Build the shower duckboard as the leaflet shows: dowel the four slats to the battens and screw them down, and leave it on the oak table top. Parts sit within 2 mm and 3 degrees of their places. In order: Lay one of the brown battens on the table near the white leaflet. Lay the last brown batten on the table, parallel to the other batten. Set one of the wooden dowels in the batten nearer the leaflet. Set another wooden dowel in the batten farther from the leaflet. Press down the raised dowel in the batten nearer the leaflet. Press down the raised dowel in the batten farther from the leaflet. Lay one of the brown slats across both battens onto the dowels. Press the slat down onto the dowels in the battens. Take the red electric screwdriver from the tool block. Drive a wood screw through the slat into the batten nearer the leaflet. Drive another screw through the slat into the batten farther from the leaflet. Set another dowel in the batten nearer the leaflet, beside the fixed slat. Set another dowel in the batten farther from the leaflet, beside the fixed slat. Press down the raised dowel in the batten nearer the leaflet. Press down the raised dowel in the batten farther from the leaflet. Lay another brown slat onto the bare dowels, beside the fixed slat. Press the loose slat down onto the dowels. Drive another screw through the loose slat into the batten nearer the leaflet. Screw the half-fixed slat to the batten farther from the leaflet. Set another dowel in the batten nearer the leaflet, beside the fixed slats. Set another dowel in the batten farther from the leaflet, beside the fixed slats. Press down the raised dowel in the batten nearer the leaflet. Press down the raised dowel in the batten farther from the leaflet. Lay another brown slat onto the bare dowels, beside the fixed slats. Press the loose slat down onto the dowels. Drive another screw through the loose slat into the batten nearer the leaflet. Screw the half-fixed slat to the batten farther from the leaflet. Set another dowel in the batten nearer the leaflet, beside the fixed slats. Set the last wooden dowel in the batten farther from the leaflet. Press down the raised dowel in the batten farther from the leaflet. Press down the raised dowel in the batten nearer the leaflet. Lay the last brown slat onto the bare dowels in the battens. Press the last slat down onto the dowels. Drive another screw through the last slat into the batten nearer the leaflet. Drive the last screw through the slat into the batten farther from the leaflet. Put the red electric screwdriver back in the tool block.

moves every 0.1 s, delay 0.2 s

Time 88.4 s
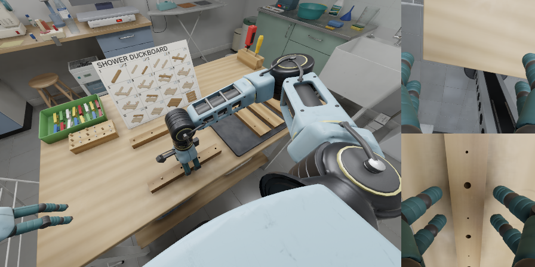C552 R489625313500600500448500585063t519460631i519539632m481539631r481461631e560552335 L407600253500600500572500570112t519566631i519434631m481434631r481566631e385549180 E468553

R543480547500529500500m500504500r500496500
R548483553500533500500
R550486555500534500500
R551491556501535499500
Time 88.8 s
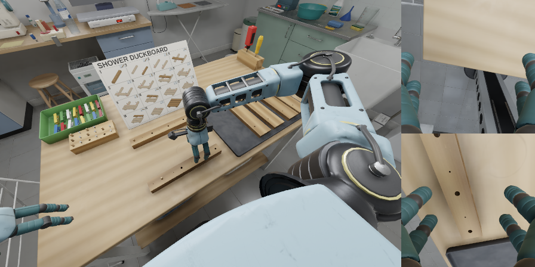C552 R500618325500600500473500596077t519454631i519547631m481546631r481454631e573550331 L407600253500600500572500570112t519566631i519434631m481434631r481566631e385549180 E468553

R552495557501534499500
R552498557501534499500
R552500557500534499500
R552500557500535499500
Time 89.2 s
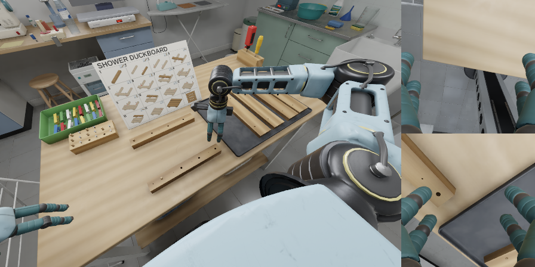C552 R519615348499600500519500598078t519453631i519547631m481547631r481453631e591551321 L407600253500600500572500570112t519566631i519434631m481434631r481566631e385549180 E468553

R552500557501535499500
R551500556501534499500
R549500554501533499500
R544500549501530499500e494497505 Le501500501
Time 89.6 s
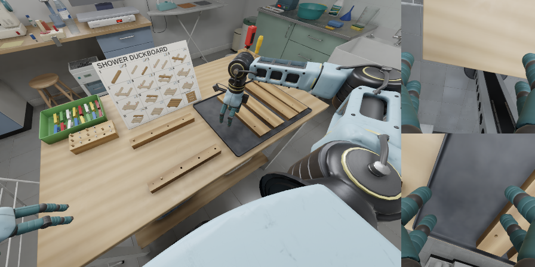C552 R537615368499600499558501582078t519453631i519547631m481547631r481453631e594551318 L407600253500600500572500570112t519566631i519434631m481434631r481566631e384549180 E468553

R538500542502525499500e492496507
R528499531502519499500
R520499521502513499500
R511499511501507499500
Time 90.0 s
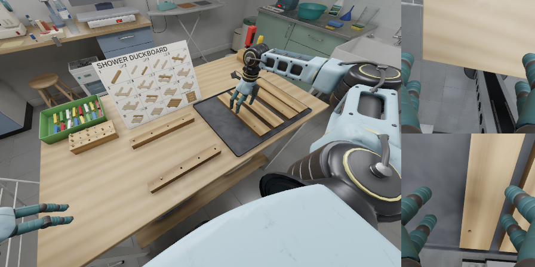C552 R551616383499600499581501559078t519453631i519547631m481547631r481453631e592551320 L407600253500600500572500570112t519566631i519434631m481434631r481566631e384549179 E468553

R505499505501503499500
hold
hold
hold
